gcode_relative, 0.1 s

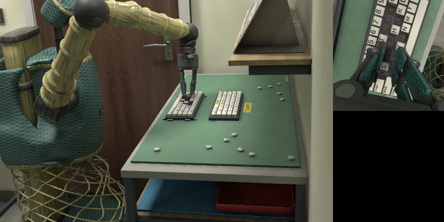R 624 -148 62, -2 -28 -96, -100 8 0, 22. Base. Camera 805 -1935 600, -14 93 -33, 99 13 -7

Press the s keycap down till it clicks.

G91 G1 X-0.2 Y-0.9 Z-1.3 A3.0 B-0.1 C0.0 S25.4
